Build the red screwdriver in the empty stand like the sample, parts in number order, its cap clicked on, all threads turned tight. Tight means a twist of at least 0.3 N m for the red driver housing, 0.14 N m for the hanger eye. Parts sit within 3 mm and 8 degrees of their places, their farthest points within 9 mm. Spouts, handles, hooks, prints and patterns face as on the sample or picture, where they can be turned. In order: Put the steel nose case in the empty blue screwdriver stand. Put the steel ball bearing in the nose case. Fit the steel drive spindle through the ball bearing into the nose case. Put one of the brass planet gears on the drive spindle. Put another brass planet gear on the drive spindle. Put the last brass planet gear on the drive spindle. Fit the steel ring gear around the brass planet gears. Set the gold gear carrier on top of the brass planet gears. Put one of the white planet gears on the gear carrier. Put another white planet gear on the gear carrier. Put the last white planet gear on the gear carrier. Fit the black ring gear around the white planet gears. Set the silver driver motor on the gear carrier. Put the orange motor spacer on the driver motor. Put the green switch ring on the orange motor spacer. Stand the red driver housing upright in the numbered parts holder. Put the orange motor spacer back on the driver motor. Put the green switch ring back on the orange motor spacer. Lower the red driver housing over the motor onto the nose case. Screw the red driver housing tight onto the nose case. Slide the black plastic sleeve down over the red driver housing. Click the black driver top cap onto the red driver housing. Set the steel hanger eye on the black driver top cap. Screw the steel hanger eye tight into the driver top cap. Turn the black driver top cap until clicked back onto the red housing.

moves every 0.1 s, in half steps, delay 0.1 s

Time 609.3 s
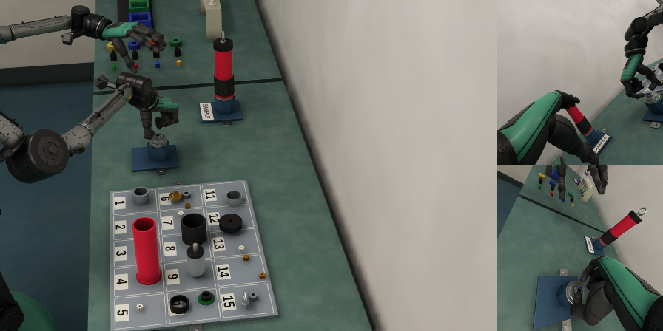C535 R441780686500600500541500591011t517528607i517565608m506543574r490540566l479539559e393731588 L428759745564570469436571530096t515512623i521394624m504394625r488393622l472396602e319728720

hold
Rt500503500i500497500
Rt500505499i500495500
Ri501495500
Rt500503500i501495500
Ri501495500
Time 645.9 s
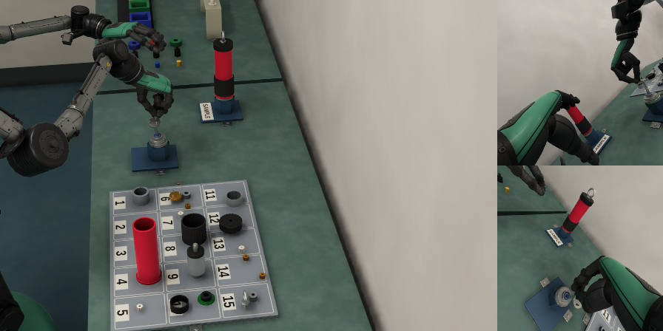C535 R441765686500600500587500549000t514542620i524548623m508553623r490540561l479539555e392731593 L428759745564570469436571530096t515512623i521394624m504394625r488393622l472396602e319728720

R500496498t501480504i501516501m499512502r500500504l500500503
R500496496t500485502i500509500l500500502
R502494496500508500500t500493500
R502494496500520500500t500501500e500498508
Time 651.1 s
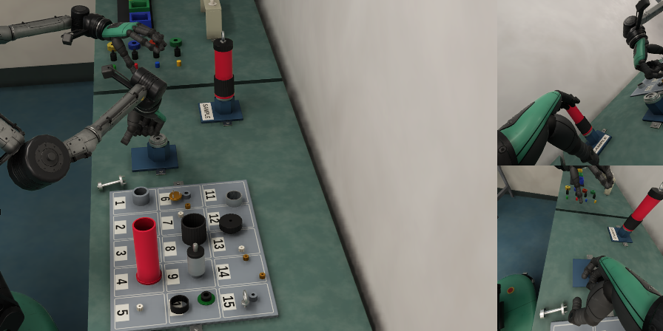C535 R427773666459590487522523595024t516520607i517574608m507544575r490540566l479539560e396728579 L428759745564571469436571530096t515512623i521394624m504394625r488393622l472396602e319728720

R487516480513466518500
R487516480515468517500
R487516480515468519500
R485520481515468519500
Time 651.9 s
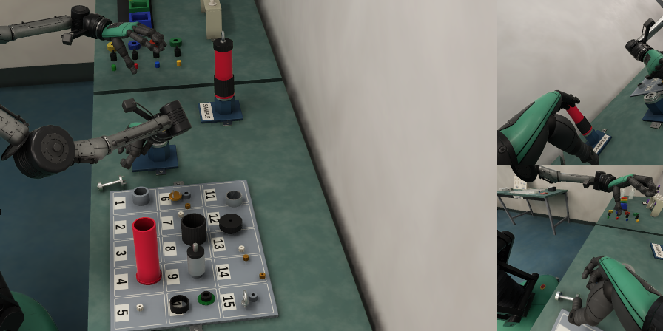C535 R421782658444581483474503597024t516520607i517574608m507544575r490540566l479539560e398727586 L428759745564571469436571530096t515512623i521394624m504394625r488393622l472396602e319728720

R498530494
R500514498
R500502500
hold
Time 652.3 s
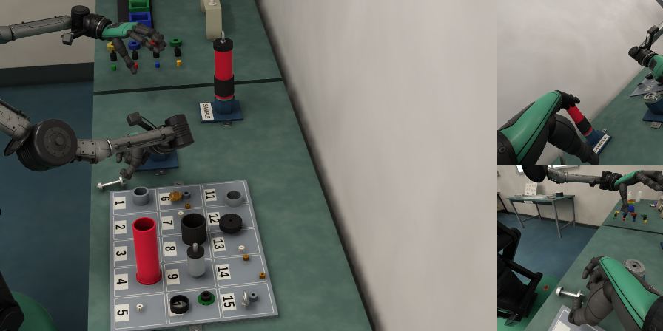C535 R420787657442580482471500596024t516520607i517574608m507544575r490540566l479539560e398727591 L428759745564571469436571530096t515512623i521394624m504394625r488393622l472396602e319728720

hold
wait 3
R500512498
R498524496
R498528496
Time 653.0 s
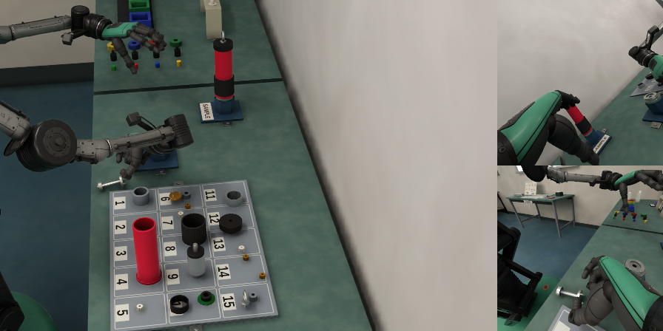C535 R420788657442580482471500596024t516520607i517574608m507544575r490540566l479539560e398727591 L428759745564570469436571530096t515512623i521394624m504394625r488393622l472396602e319728720

R498524496
R500520498
R500520500
R500518500
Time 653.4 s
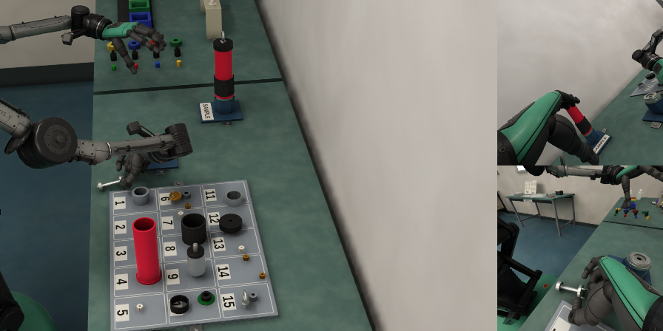C535 R420793656442580482471500596024t516520607i517574608m507544575r490540566l479539560e397727594 L428759745564571469436571530096t515512623i521394624m504394625r488393622l472396602e319728720

R500516500
R500508500
hold
hold
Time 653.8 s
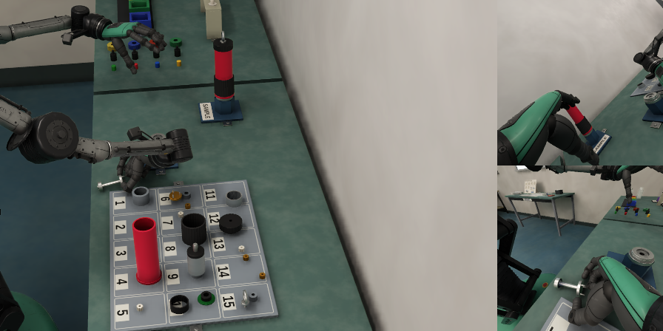C535 R420796656442580482471500596024t516520607i517574608m507544575r490540566l479539560e398726596 L428759745564571469436571530096t515512623i521394624m504394625r488393622l472396602e319728720

hold
R500500500
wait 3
Rt501505500i501495500
hold
Ri500495500
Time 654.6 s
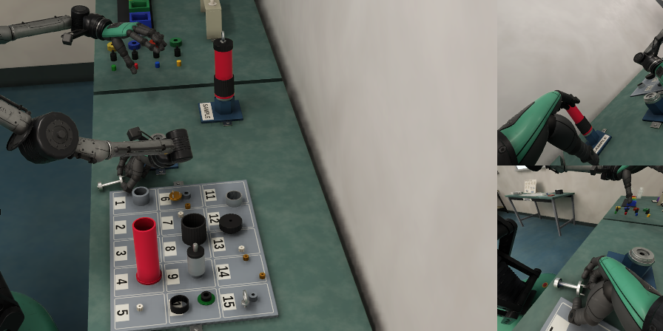C535 R420796657442580482471500596022t516521607i517572608m507544575r490540566l479539560e398726596 L428759745564570469436571530096t515512623i521394624m504394625r488393622l472396602e319728720

Rt500502500i500495500
Rt500502500i500495500
Rt500502500i501495500
Rt500499499i500499499
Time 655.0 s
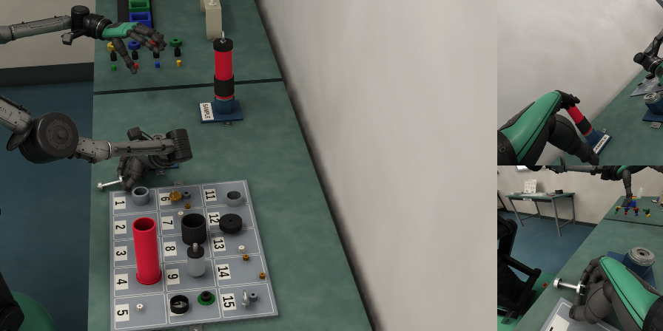C535 R420796657442580482471500596015t517525607i517566608m507544575r490540566l479539560e398726596 L428759745564571469436571530096t515512623i521394624m504394625r488393622l472396602e319728720

Rt500502498i501497498m500500498r500500498l500500498
Rt500503498m500500497r500500497l501500497
Rt500505499i500496499m500500497r500500497
Rt500504499i500495498m500500497r500500497l501501497
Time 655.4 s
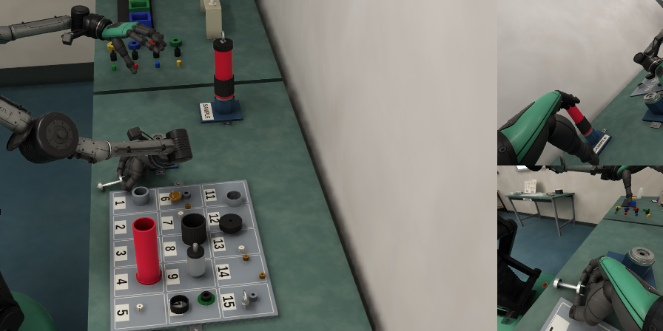C535 R420796657442580482471500596014t517525606i518566608m507544573r490540564l479539558e398726596 L428759745564571469436571530096t515512623i521394624m504394625r488393622l472396602e319728720

Rt500503499m500500497r500500497
Rt500501499i501496499m500500497r500500497l500500498
Rm500500497r500501498l500501498
hold
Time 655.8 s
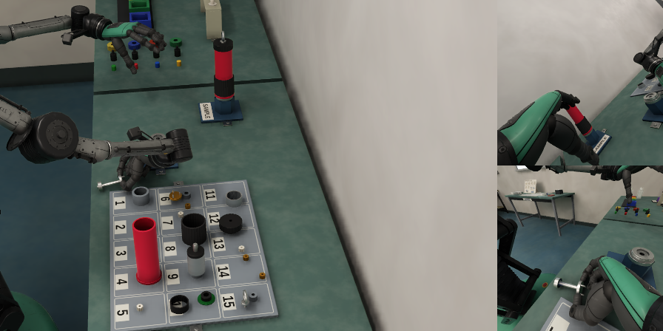C535 R420796657442580482471500596014t517526607i517566608m507544569r490540561l479540555e398726596 L428759745564570469436571530096t515512623i521394624m504394625r488393622l472396602e319728720

R502496500
R506488502
R514482505m500500501r499500501l500499501
R518480507
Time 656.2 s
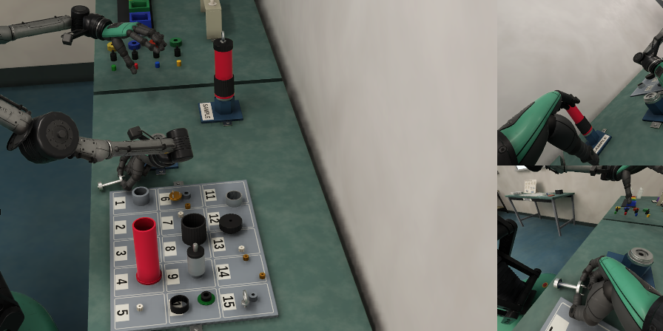C535 R420795657442580482471500596014t517526607i518566608m507544567r490541560l479541554e398726596 L428759745564571469436571530096t515512623i521394624m504394625r488393622l472396602e319728720

R522480507
R524482507
R518486505
hold
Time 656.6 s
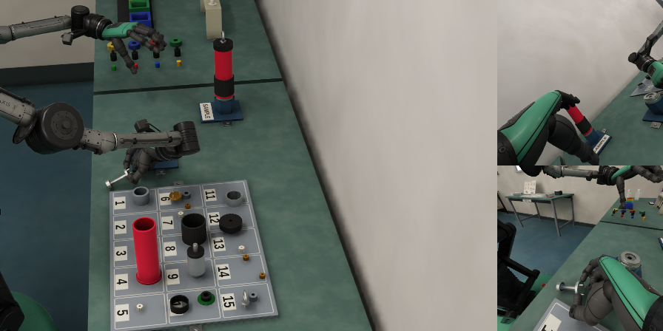C535 R425792658442580483471500596014t517526607i518566608m507544568r490541561l478540555e401722600 L428759745564571469436571530096t515512623i521394624m504394625r488393622l472396602e319728720

hold
hold
hold
hold
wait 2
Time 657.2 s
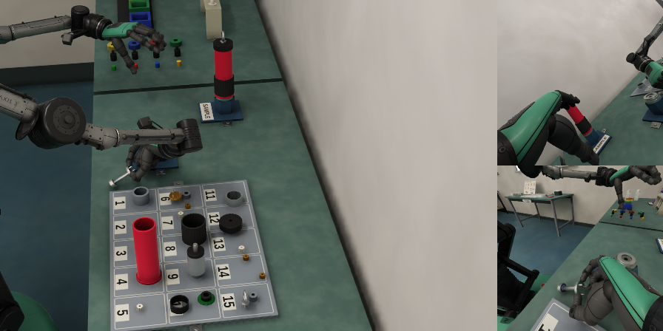C535 R426791658442580482471500596014t517526607i518566608m507544568r490541561l478540555e401720602 L428759745564571469436571530096t515512623i521394624m504394625r488393622l472396602e319728720

R500496500502502492500
R500494500503502484500
R498490498505502478500
R498488500505504476500
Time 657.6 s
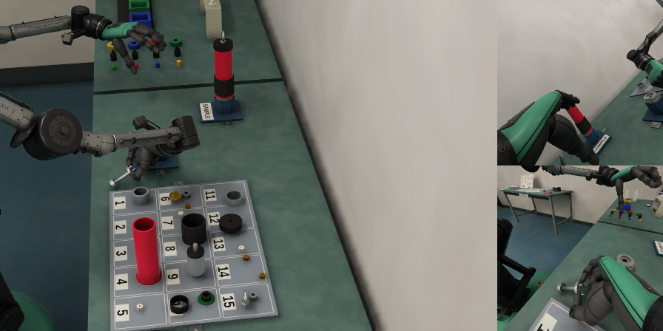C535 R426790659448584484472501596014t517526607i518566608m507544568r490541561l478540555e400724596 L428759745564570469436571530096t515512623i521394624m504394625r488393622l472396602e319728720

R496488500505504474500
R496490502507504474500
R498490502507504474500
R498490502507504474500e488508450
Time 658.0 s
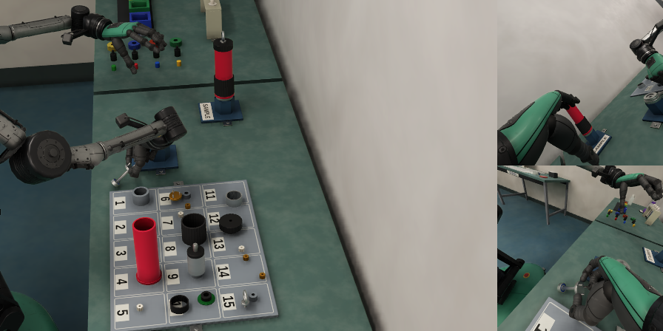C535 R426788659465593489475502597014t517526607i518566608m507544568r490541561l478540555e396729584 L428759745564570469436571530096t515512623i521394624m504394625r488393622l472396602e319728720

R498488500507504476500
R498490500507504476500
R498490500509504474500
R498490500509504474500
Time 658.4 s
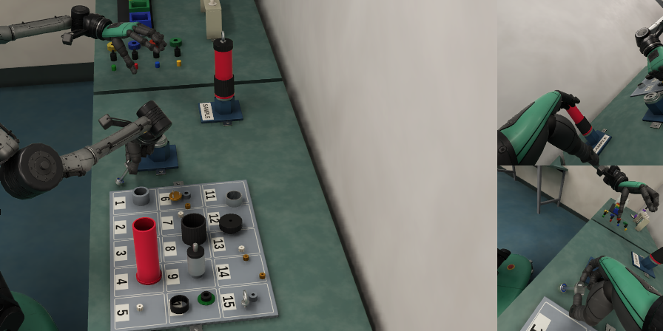C535 R427787659482598494478502598014t517526607i518566608m507544568r490541561l478540555e393730575 L428759745564570469436571530096t515512623i521394624m504394625r488393622l472396602e319728720

R498488502507504476500
R498488502507504478500
R500486502503506486500
R504486502502508494500
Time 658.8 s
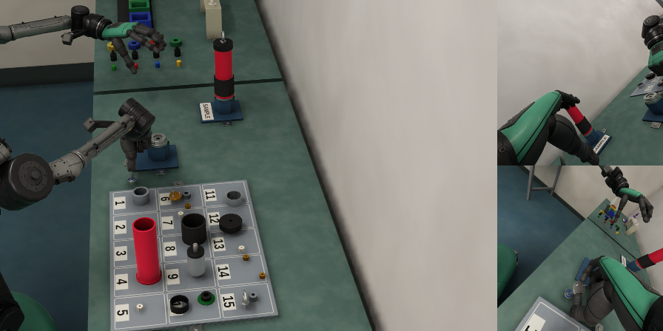C535 R427784660499600500481500598014t517526607i518565608m507544568r490541561l478540555e390731567 L428759745564570469436571530096t515512623i521394624m504394625r488393622l472396602e319728720

R504490504
hold
hold
hold
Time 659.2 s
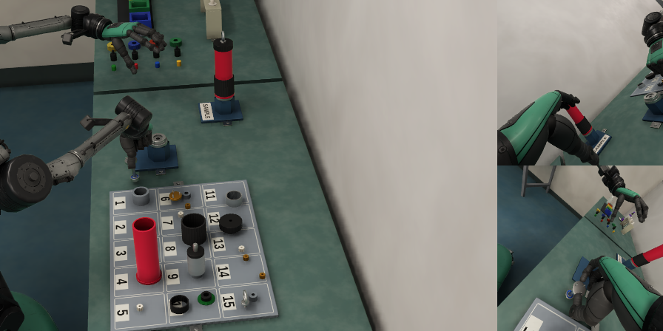C535 R428783660500600500484500599014t517526607i518565608m507544568r490541561l478540555e389731566 L428759745564571469436571530096t515512623i521394624m504394625r488393622l472396602e319728720

hold
hold
R504480506500506500500
R509464514500514500500
R515454523502526502500
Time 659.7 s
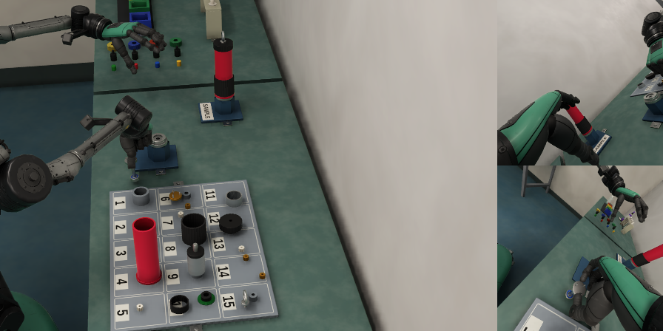C535 R428782660500600500485500599014t517526607i518565608m507544568r490541561l478540555e390731566 L428759745564571469436571530096t515512623i521394624m504394625r488393622l472396602e319729720

R517458533502534504500
R521464537502540504500
R521470537502540504500i500496498
R521472537502540502500t500502499m500500499r500501499
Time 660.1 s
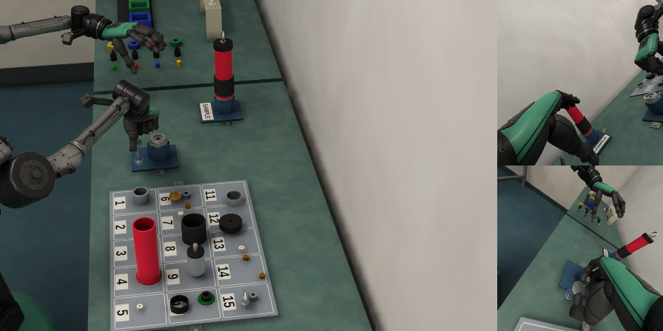C535 R431773666498600502507499600014t517526607i518565608m507544568r490541561l478540555e390732569 L428759745564571469436571530096t515512623i521394624m504394625r488393622l472396602e319728720

R521472537502540502500t500501499i500497498
R519474539502542504500
R521476537502542504500m500500501
R521476537502540504500
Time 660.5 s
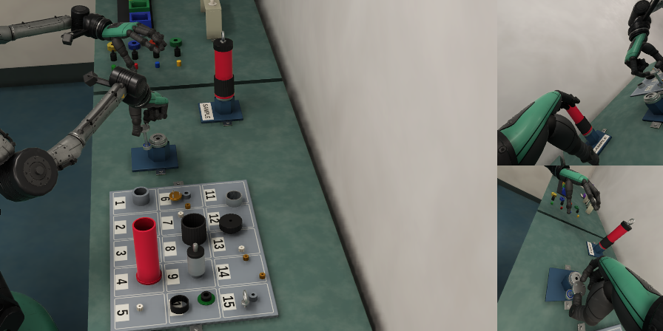C535 R436768674495600504536498593014t518526607i517565608m507544567r490541560l478540555e390733576 L428759745564571469436571530096t515512623i521394624m504394625r488393622l472396602e319729720

R521478537500540504500
R519484537500538506500
R519494533500536504500
R515510523500526502500
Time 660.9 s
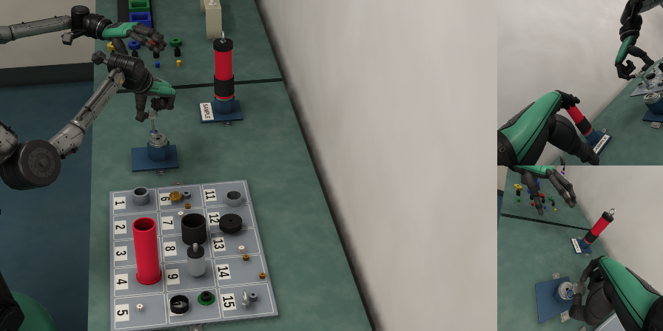C535 R440764682493600507560499580014t518526607i517565608m507544568r490541560l478540555e390734586 L428759745564571469436571530096t515512623i521394624m504394625r488393622l472396602e319729720

R509524514500516502500
R502520506
hold
hold
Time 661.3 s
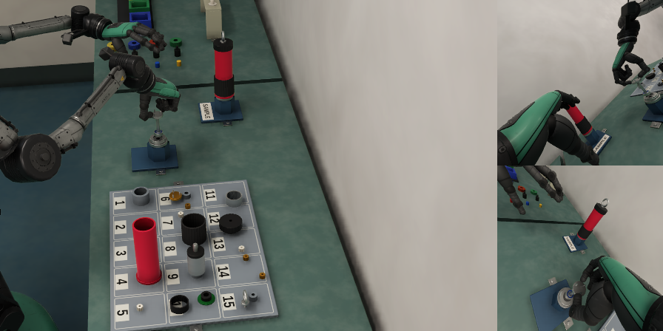C535 R442767686492599508571501571014t518526607i517565608m507544568r490541560l478540555e389734591 L428759745564571469436571530096t515512623i521394624m504394625r488393622l472396602e319729720

hold
hold
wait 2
R498502496
R498504494
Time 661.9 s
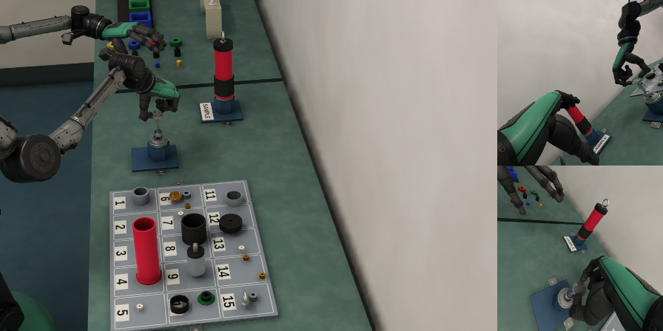C535 R442767686492599508570500571014t518526607i517565608m507544568r490541560l478540555e388734591 L428759745564571469436571530096t515512623i521394624m504394625r488393622l472396602e319728720

hold
hold
R498500500
hold
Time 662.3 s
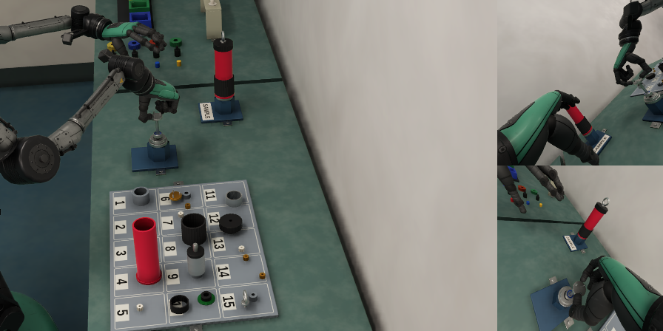C535 R442768685492599508570500571014t518526607i517565608m507544568r490541560l478540555e388734590 L428759745564571469436571530096t515512623i521394624m504394625r488393622l472396602e319728720

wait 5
R500500500
R500502500
R500504500
R500506500
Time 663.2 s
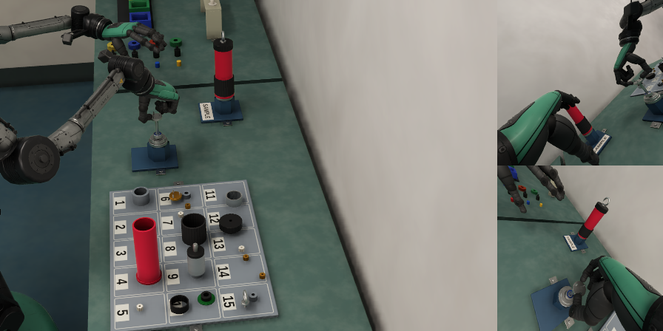C535 R441768685492599508570500571014t518526607i517565608m507544568r490541560l478540555e388735590 L428759745564571469436571530096t515512623i521394624m504394625r488393622l472396602e319728720

R500506500
R500506498
hold
R500504500
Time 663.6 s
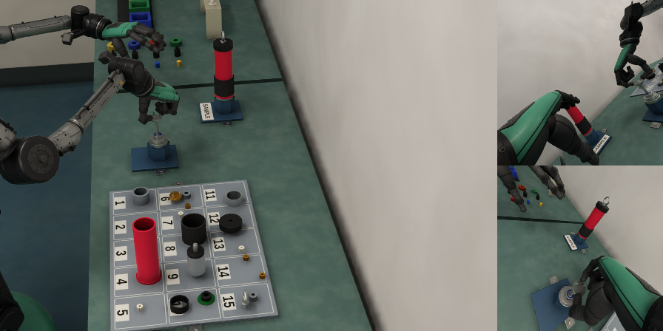C535 R441769685492599508570500571014t518526606i517565607m507544568r490541560l478540555e388735590 L428759745564570469436571530096t515512623i521394624m504394625r488393622l472396602e319728720

Rt499502500i501496499m500500499
Rt499502499l500501499
Rt499503499i501495499m500500498r500501499
Rm500501498r500501498l500501498
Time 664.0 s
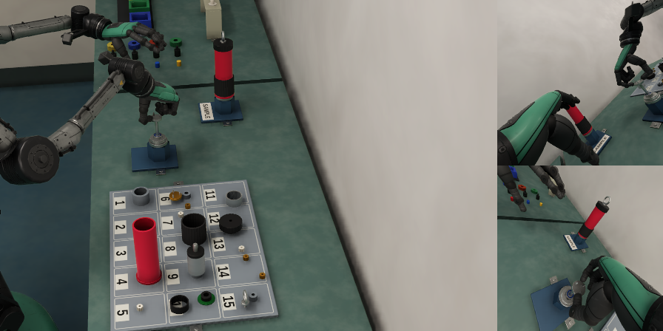C535 R442769685492599508570500571014t517526607i518565607m507544567r490541560l478540554e388735590 L428759745564570469436571530096t515512623i521394624m504394625r488393622l472396602e319728720

Ri501495498m500501498r500501498
Rm500501498r500500498l501500498
hold
hold
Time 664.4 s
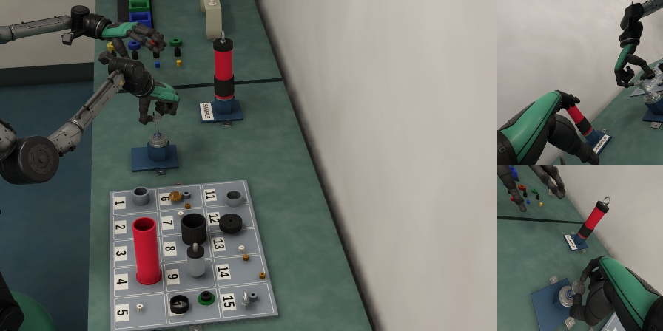C535 R442769685492599508570500571014t517526607i518565608m507545565r490542558l478541552e388735590 L428759745564570469436571530096t515512623i521394624m504394625r488393622l472396602e319728720

Rt500505498i501492497
R500504498t500508497i501490496
R500506498t500508496m500500499r500501499l500501500
R502506498
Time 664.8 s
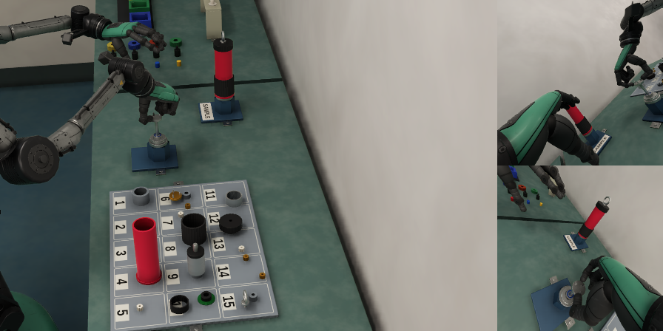C535 R442769685492599508570500571014t517526607i518565608m507545564r490542557l479541552e388735590 L428759745564570469436571530096t515512623i521394624m504394625r488393622l472396602e319728720

R502508498
hold
hold
R500508498
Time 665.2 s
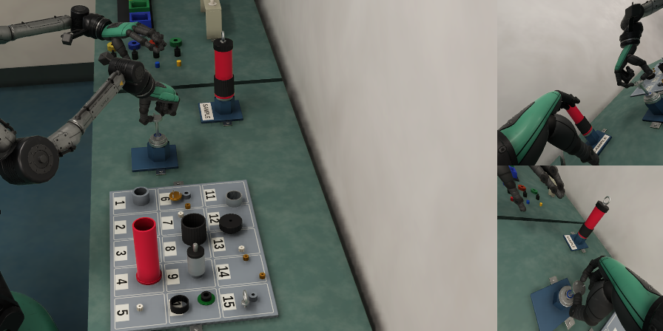C535 R442770685492599508570500571014t517526607i517565608m507545563r490543556l478542551e388735590 L428759745564570469436571530096t515512623i521394624m504394625r488393622l472396602e319728720

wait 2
Rt501514494i503485492
R500510496t501519491i504481489
Ri504480489
hold
R500510498l500500499
R500512496
R500512496
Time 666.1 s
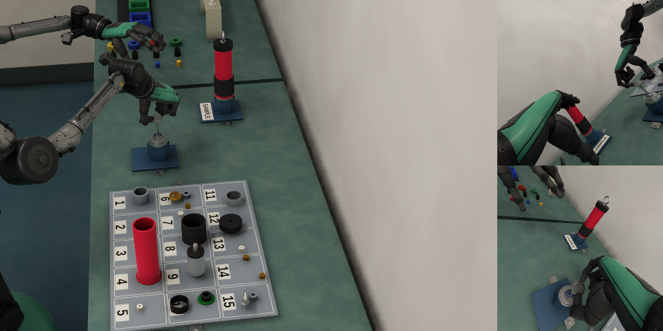C535 R442770685492599508570500571014t517526607i518565608m507545563r490543556l478542551e388735590 L428759745564570469436571530096t515512623i521394624m504394625r488393622l472396602e319728720

R500514496
R500514496
R500516496
hold
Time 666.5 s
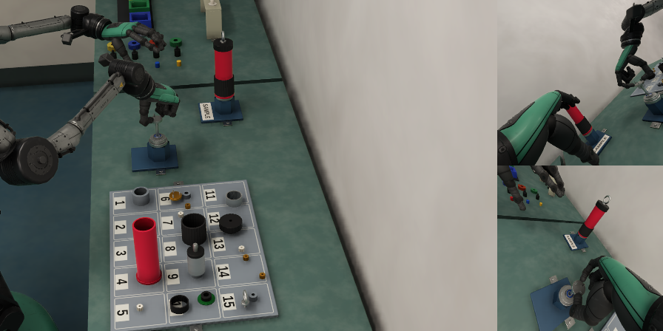C535 R442770685492599509570499571014t517526607i518565608m507545563r490543556l478542551e388735589 L428759745564570469436571530096t515512623i521394624m504394625r488393622l472396602e319728720

hold
R500514496t502522489i504478487
Rt502524487i504476485m500500499
R502514496498498500500t503525487
R500516496
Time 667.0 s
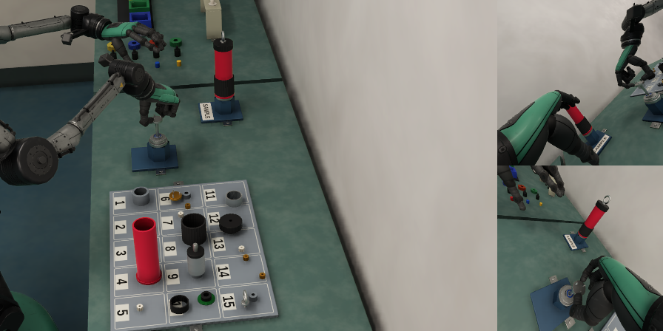C535 R442770685492599509570499571014t517526607i517565608m507545563r490543556l478542551e388735589 L428759745564570469436571530096t515512623i521394624m504394625r488393622l472396602e319728720

R500516496498496500500
hold
R500518496498498502500
R500518496498498502500
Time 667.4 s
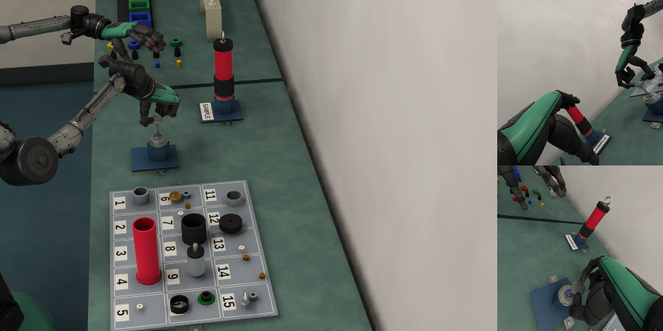C535 R442770685493599508569499573014t518526607i518566608m507545562r490543556l478542551e388735589 L428759745564570469436571530096t515512623i521394624m504394625r488393622l472396602e319728720

hold
R500518496498498500500
R500520496498496500500
hold
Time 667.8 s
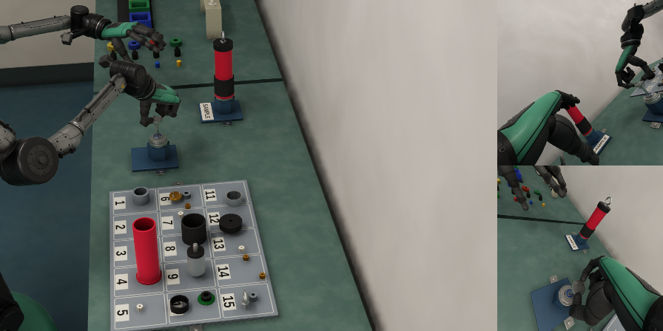C535 R442770685492599509568499573014t518526607i518566608m507545562r490543556l478542551e388735589 L427759745564570469436571530096t515512623i521394624m504394625r488393622l472396602e319728720

hold
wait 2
R500520496496498500500
hold
R500520496496498498500
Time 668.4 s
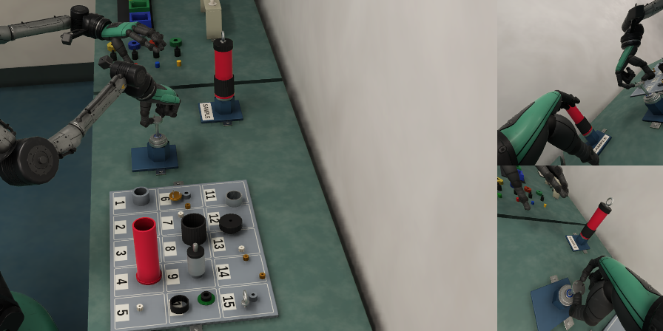C535 R442771685493599508567499575014t518526607i518566608m507545562r490543556l478542551e388735589 L427759745564570469436571530096t515512623i521394624m504394625r488393622l472396602e319728720

R500520496496498498500
R500520496
R500520496496498500500
R500520496496496500500
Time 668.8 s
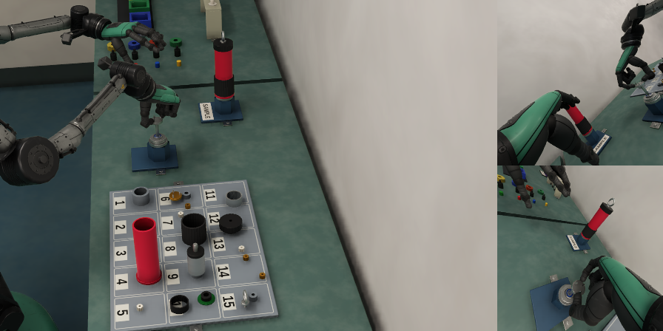C535 R442771685494600507566498575014t518526607i518566608m507545562r490543556l478542551e388734589 L427759745564570469436571530096t515512623i521394624m504394625r488393622l472396602e319728720

R500520496496496498500
R500520496496498498500
R500520496
R500520496496498500500
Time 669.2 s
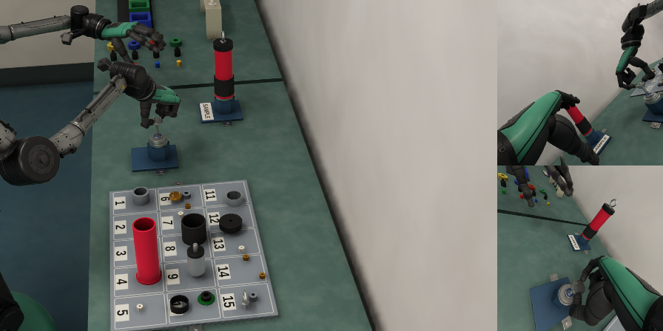C535 R442771684495600506564498577014t518526607i518566608m507545562r490543556l478542551e389734589 L427759745564570469436571530096t515512623i521394624m504394625r488393622l472396602e319728720

hold
R500520496496498498500
hold
hold
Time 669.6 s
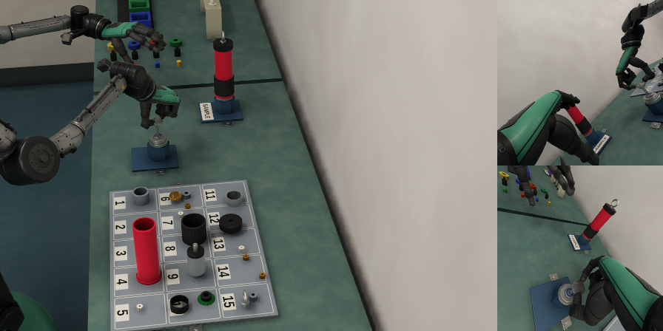C535 R442772684496600505563499578014t518526607i518566608m507545562r490543556l478542551e389734589 L427759745564570469436571530096t515512623i521394624m504394625r488393622l472396602e319728720

hold
R500522496
R500524496
R500528496
R500528496
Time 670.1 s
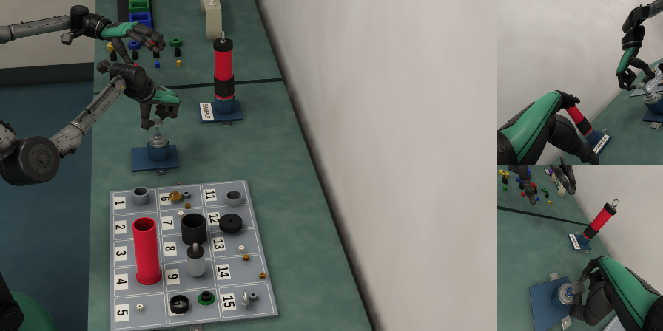C535 R442772684497600505563498578014t518526607i518566608m507545562r490543556l478542551e389734589 L427759745564570469436571530096t515512623i521394624m504394625r488393622l472396602e319728720

R500530496
R500530496
R500530496
R500528496
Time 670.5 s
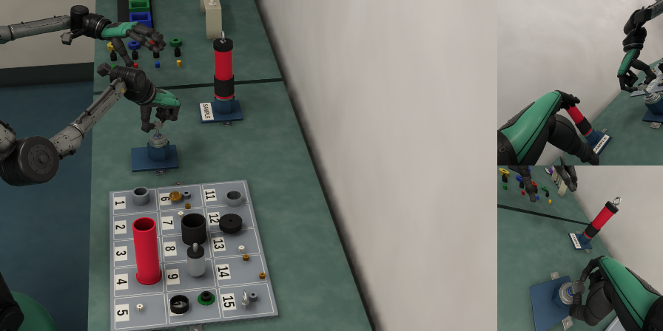C535 R442775684497600505563498578014t518526607i518566608m507545562r490543556l478542551e388735589 L427759745564570469436571530096t515512623i521394624m504394625r488393622l472396602e319728720

R500528496
R500528496
hold
hold
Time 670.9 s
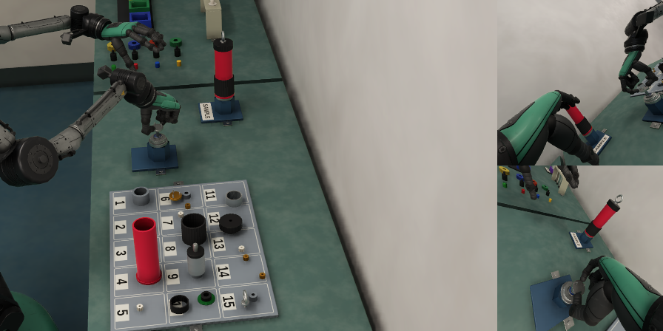C535 R442776684497600505563498578014t518526607i518566608m507545562r490543556l478542551e388735589 L427759745564570469436571530096t515512623i521394624m504394625r488393622l472396602e319728720

hold
R500524496
R500530496
R500534496
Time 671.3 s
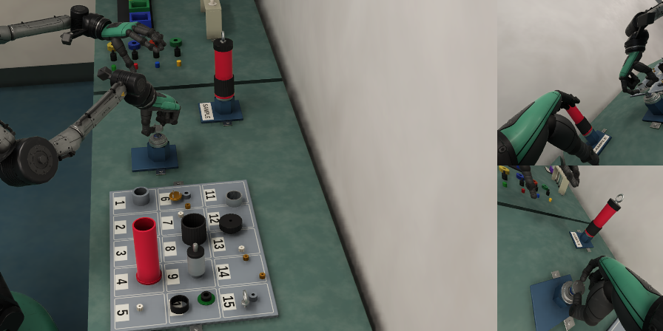C535 R442777685497600505563498578014t518526607i518566608m507545562r490543556l478542551e388735589 L427759745564570469436571530096t515512623i521394624m504394625r488393622l472396602e319728720

R500534496
R500532496
R500532496
R500532496
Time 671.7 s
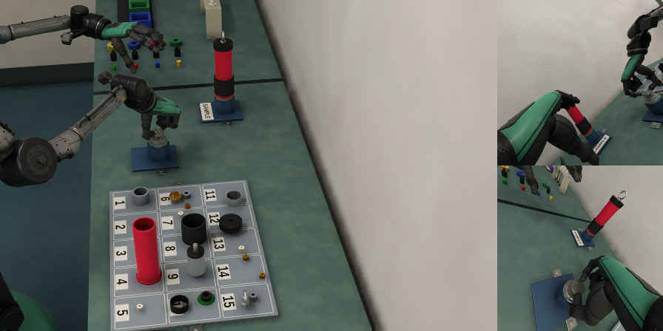C535 R442780685497600505563498578014t518526607i518566608m507545562r490543556l478542551e387735589 L427759745564570469436571530096t515512623i521394624m504394625r488393622l472396602e319728720

R500532496
R500528496
hold
hold
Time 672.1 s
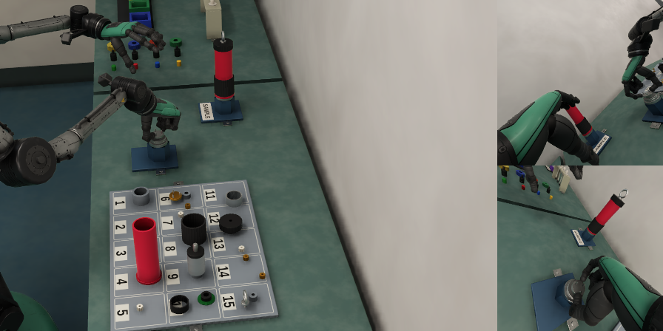C535 R442781685497600505563498578014t518526607i518566607m507545562r490543556l478542551e387735589 L427759745564570469436571530096t515512623i521394624m504394625r488393622l472396602e319728720

R500520496
R500512498
R500506500
R500500500
hold
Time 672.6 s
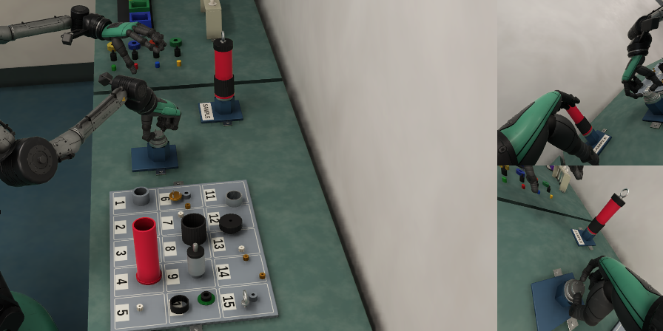C535 R442781685496600504563499578014t518526607i518565608m507545562r490543556l478542551e387735590 L428759745564570469436571530096t515512623i521394624m504394625r488393622l472396602e319729720

R500500500
Rt502522488i504478487
Rt502521489i504479488
Rt501515494i503485493r500500499
